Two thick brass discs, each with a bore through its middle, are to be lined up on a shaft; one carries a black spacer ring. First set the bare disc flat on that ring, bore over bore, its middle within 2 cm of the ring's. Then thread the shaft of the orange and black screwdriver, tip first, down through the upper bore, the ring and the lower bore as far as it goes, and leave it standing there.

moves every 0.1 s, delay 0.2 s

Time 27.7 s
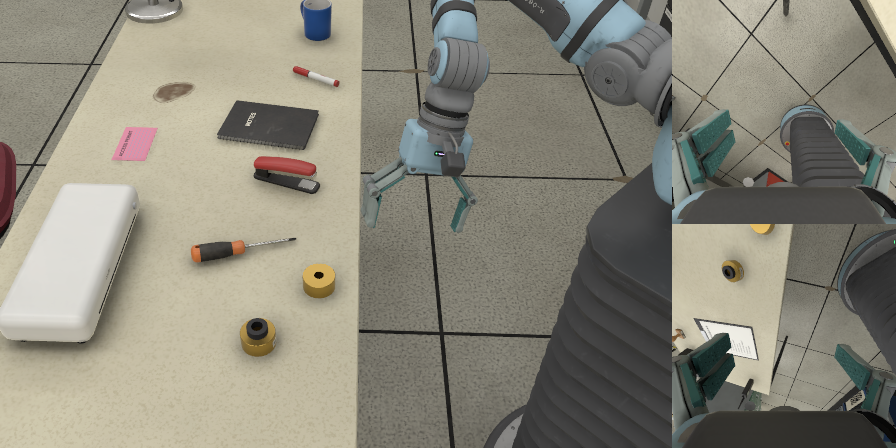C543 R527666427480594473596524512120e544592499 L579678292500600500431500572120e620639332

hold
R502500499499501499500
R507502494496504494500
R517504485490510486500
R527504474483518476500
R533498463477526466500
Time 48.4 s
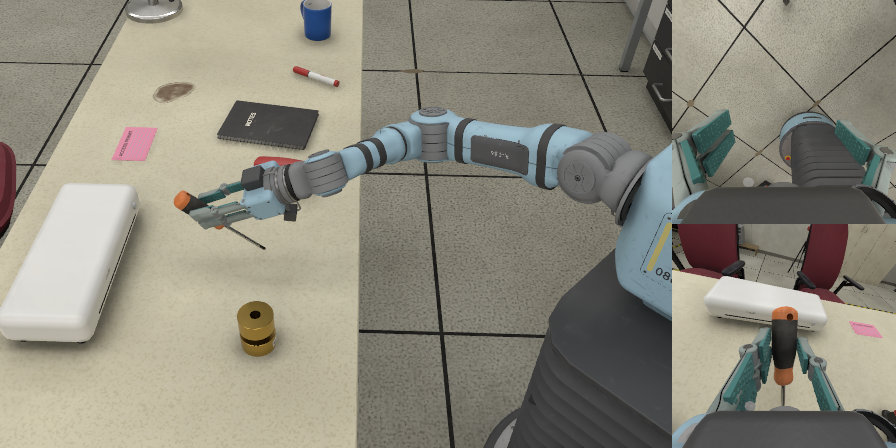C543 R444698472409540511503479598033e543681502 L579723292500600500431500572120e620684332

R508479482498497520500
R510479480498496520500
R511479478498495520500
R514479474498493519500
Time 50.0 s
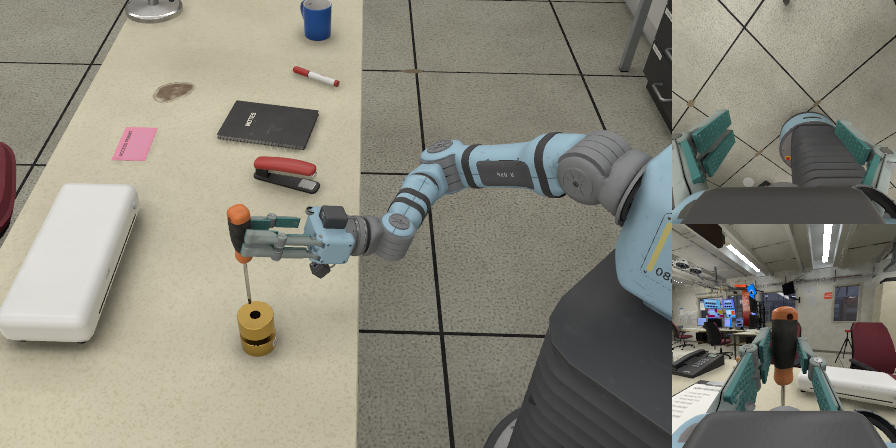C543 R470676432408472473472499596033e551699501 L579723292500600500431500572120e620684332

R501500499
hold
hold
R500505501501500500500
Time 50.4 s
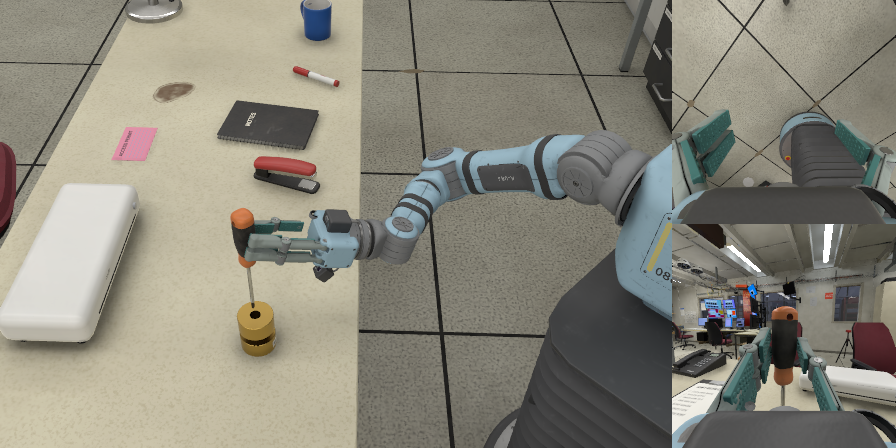C543 R471677431408472472472499596033e552702499 L579723292500600500431500572120e620684332

R500511502
R501515501501500500500
R501517500
R500522500
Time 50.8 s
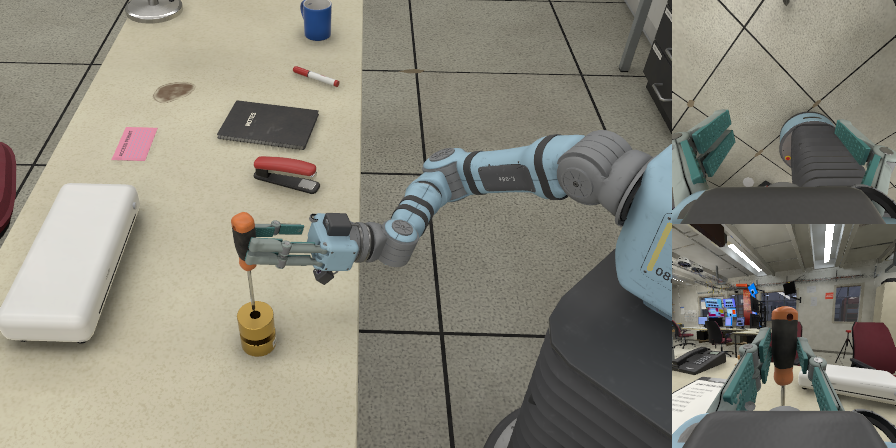C543 R471680431408472472471498596033e552702500 L579723292500600500431500572120e620684332

R500527500
R500529500
R501529500
R501527500
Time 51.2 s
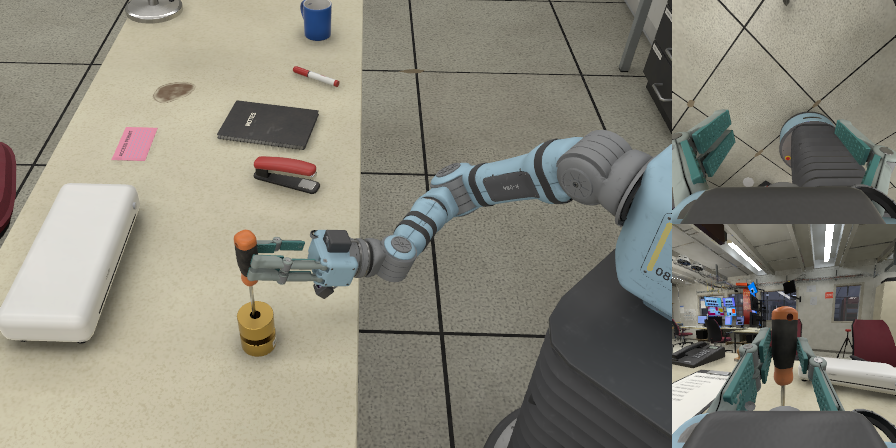C543 R471689431408472472472498596033e557709497 L579723292500600500431500572120e620684332

R501522499
R500515500
R500509500
R500505500
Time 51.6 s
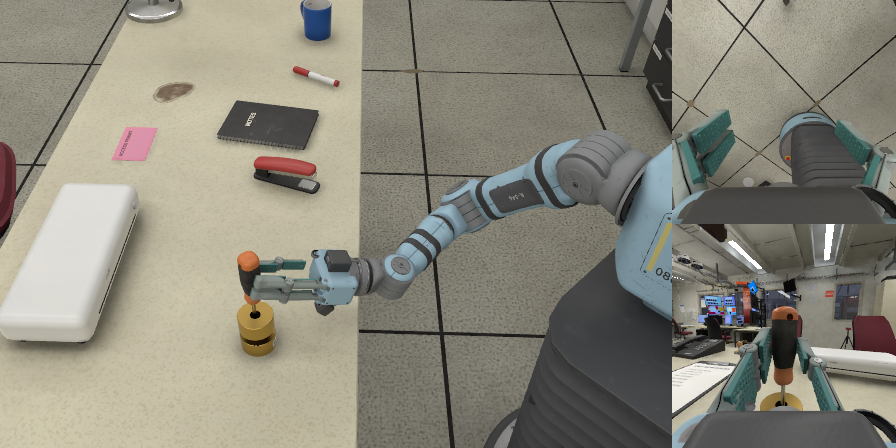C543 R471699431408472472472498596033e562716494 L579723292500600500431500572120e620684332

L500500500
hold
hold
R499504501500500498540
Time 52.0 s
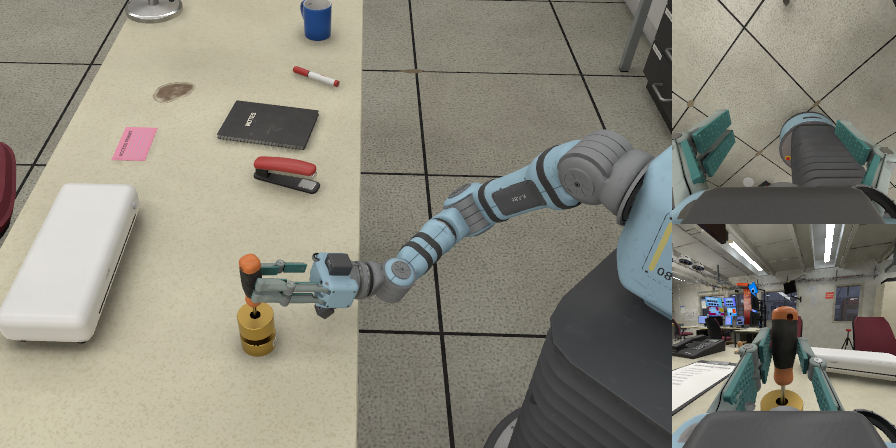C543 R472700431409471472472497596033e563718493 L579723292500600500431500572120e620684332

R499504501500500498540
R499500500500500499540
R500498500500500500540
R501497500
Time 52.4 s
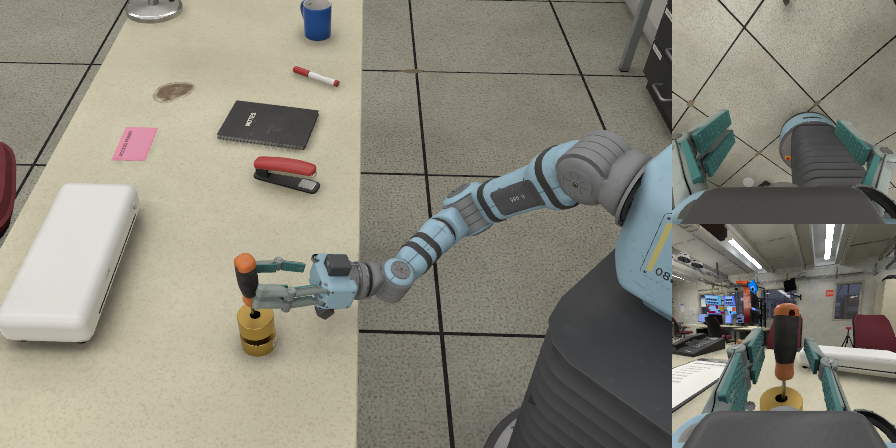C543 R471701431408472472472498596061e563717493 L579723292500600500431500572120e620684332

R501498501
R506499502
R514498504
R525493507
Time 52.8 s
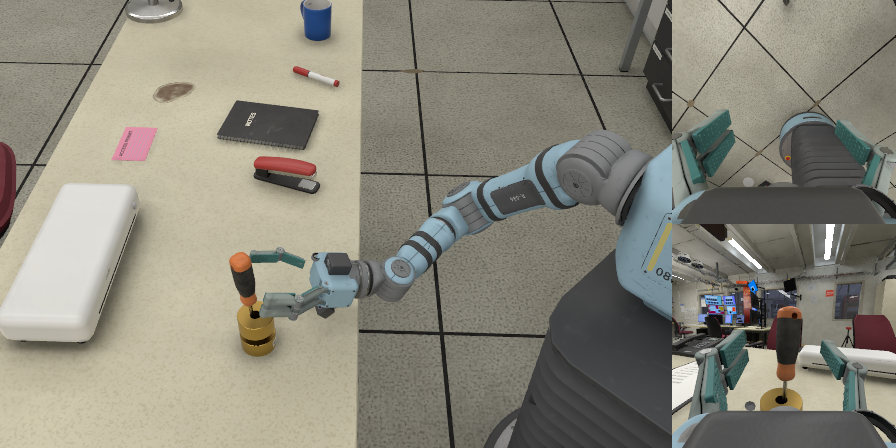C543 R471700431408472472471498596092e563717493 L579723292500600500431500572120e620684332

R532486510
R534477511
R530470509
R523468507
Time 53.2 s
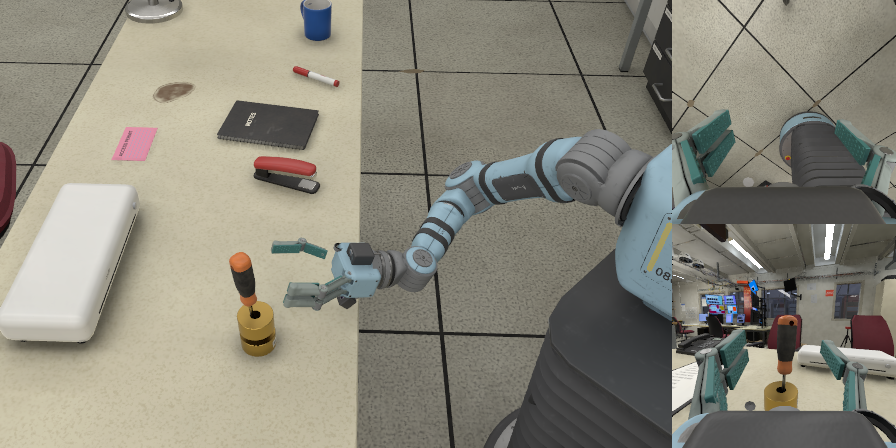C543 R482697435408473472471498596092e565712502 L579723292500600500431500572120e620684332

R515471505
R508478503
R505484502
R503491502
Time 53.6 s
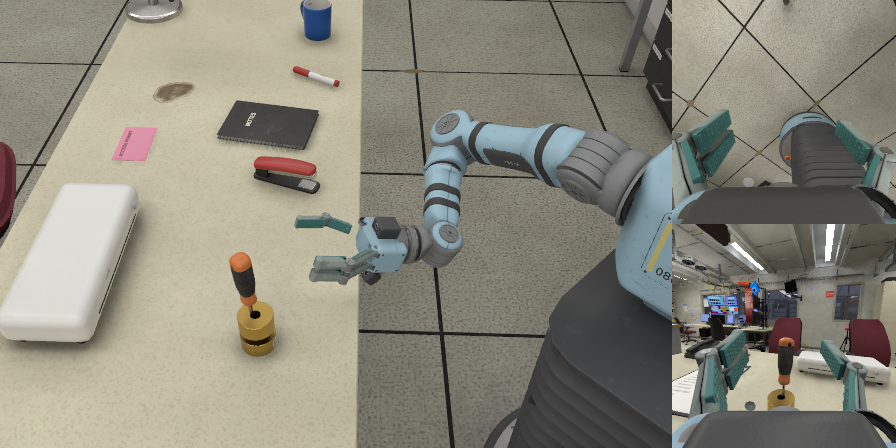C543 R491686437408473471470497595092e556690511 L579723292500600500431500572120e620684332

R501496501
R500498501
hold
hold
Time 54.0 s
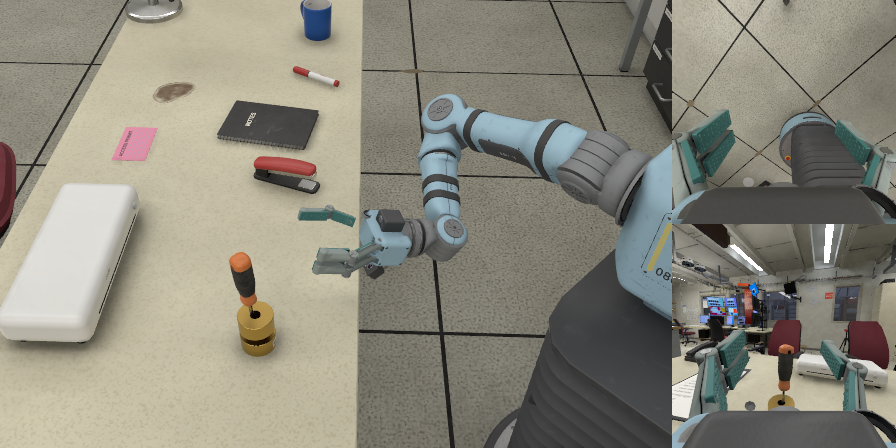C543 R492683437408473472471498596092e551681511 L579723292500600500431500572120e620684332

hold
hold
hold
hold
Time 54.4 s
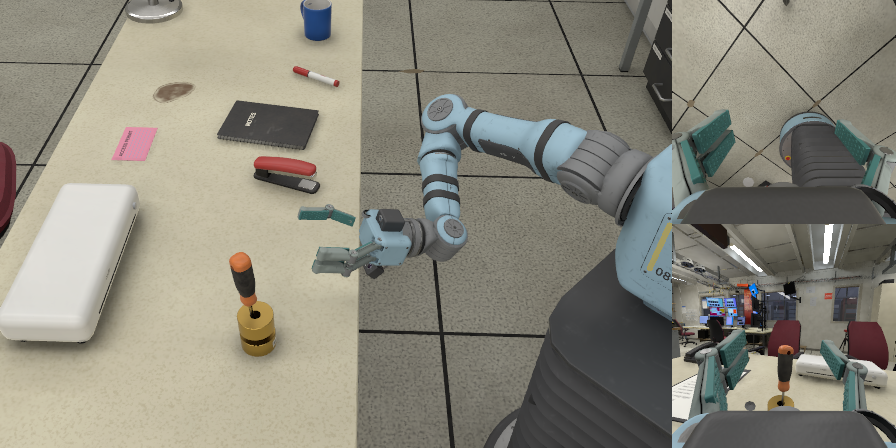C543 R492682437408472472471498596092e551681511 L579723292500600500431500572120e620684332

hold
hold
hold
hold
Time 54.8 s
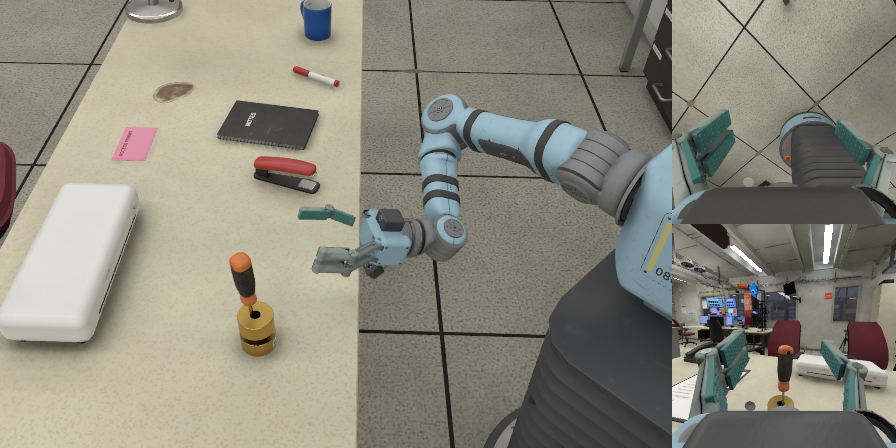C543 R492682437408472472471498596092e551681511 L579723292500600500431500572120e620684332

done
